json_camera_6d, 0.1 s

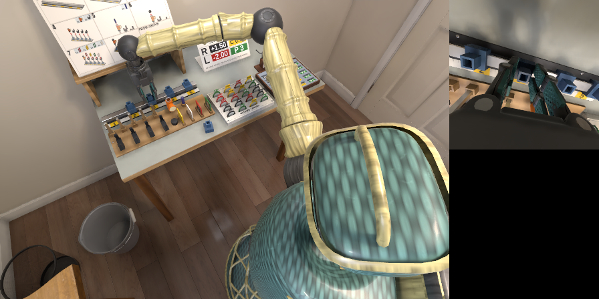R -329 -237 1049, 2 52 85, 87 -42 24, 32. Base. Camera 817, -1 -51 -86
{"arm": {"position": [-0.329, -0.237, 1.049], "rotation": [-0.489, -0.738, 0.464, 0.872, -0.425, 0.244], "gripper": 0.032}, "base": [0.000, 0.000, 0.000]}

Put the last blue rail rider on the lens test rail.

{"arm": {"position": [-0.329, -0.238, 1.047], "rotation": [-0.490, -0.738, 0.464, 0.872, -0.425, 0.244], "gripper": 0.032}, "base": [0.000, 0.000, 0.000]}
